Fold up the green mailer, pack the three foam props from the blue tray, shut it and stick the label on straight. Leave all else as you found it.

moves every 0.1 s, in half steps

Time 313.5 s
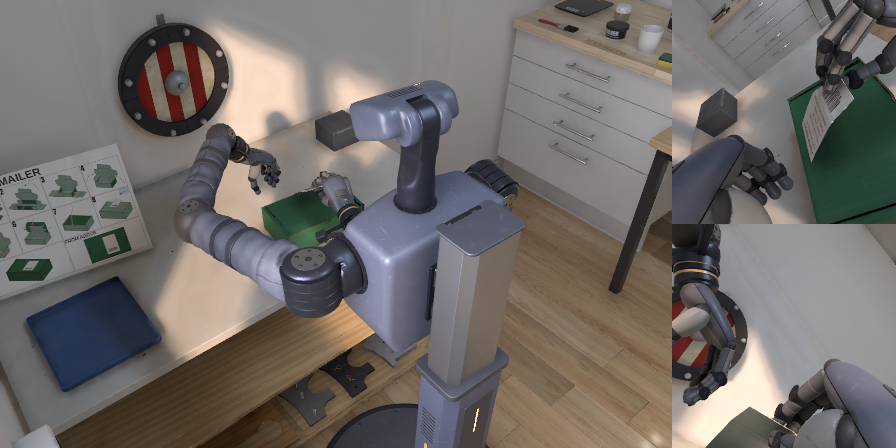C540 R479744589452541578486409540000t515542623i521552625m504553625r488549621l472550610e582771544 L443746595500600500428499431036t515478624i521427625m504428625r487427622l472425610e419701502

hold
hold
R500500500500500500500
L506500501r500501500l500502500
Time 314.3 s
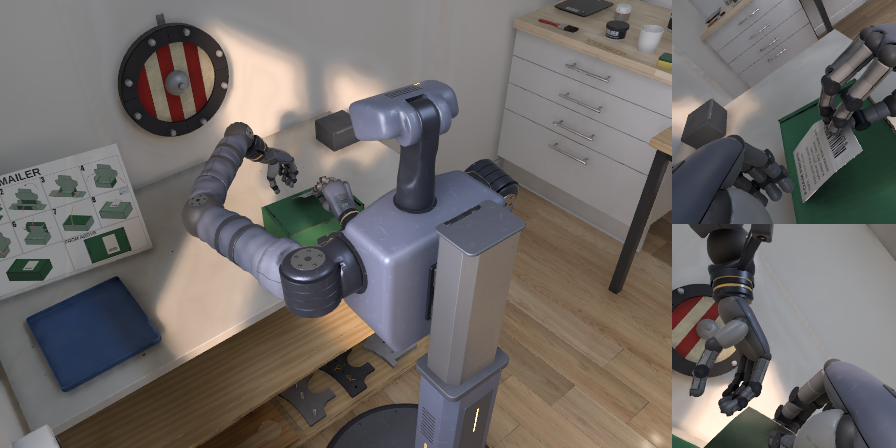C540 R479748588452541578485409539000t515541624i520552625m504553625r488549621l472550610e585770544 L458748597503600496427499432030t515475624i521430625m504430625r487430621l472428610e423700506

R508526488 L575512510494504495500t500498500i500502500m500501500
R505526489 L564516507496502494500t500495499i500504499m500502500r500502500l500502500
R504526491 L547522503497500496500t500502501i500499501m500499501
R504524491 L530528499499500497500t500496500i500502500m500501500
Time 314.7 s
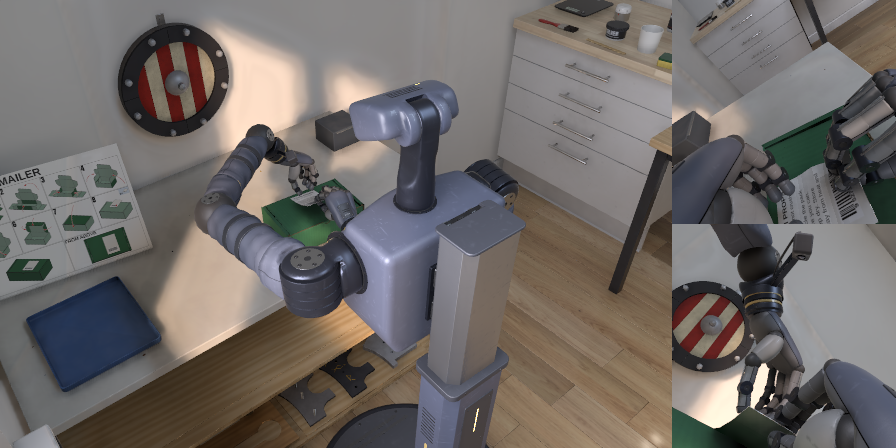C540 R480754586452542577485409539000t515541624i520552625m504553625r488549621l472550610e587771542 L470752598506600492426499433025t515472624i521433625m504431625r487432621l472429610e428703511

R503514495 L516534494t500501500i500499500
L506540492t500502501e498514499
R500500500501500498500 L503542495500500500500i500499500m500501500
R502500501499500497500t500508497i500494497m500497498 L501540498
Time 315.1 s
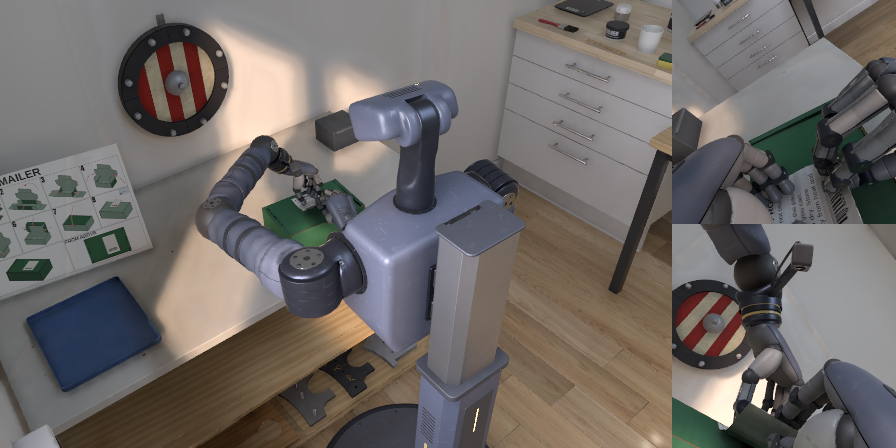C540 R481755585453542577484409539000t515538624i520551625m504552625r488549621l472550610e588771541 L472759597507599493426500433025t517473624i521432625m504432625r487432621l472430610e428706511

R501496503490500493500t500505498i500498499m500499499 L501534498
R497492505478500487500t500503499i500502500m500501500r500501500l500501500 Lt497501500
R497492505472500484500t500502499i500504501m500503501r500502500l500502500
R498492504472500484500t500503499i500502501m500502501r500501500l500501500e478502509 Lt496500500m500499502
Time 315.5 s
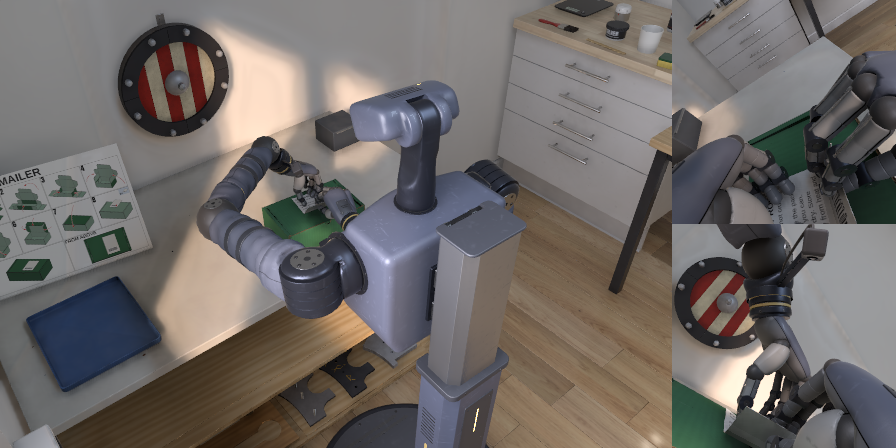C540 R481756586458558569476419553002t515537625i520553625m504553625r488551621l472551610e585771541 L472759597507600493426500433026t517474624i521432625m504434624r487432621l472430610e429707511

R498494504471500481500t500502499i500503500m500503500r500502500l500502500 Lt497499500m500497502
R496496503473500482500t500497499i500508500m500506500r500509500l499508500 Lt498494499i500502500m500499501
R499496497481500489500t499495499m500506500l500512500 Lt499490498i500504499m500500501
R504498493490498493500t499495499m500505501r500508500 Lt499487497i500505499
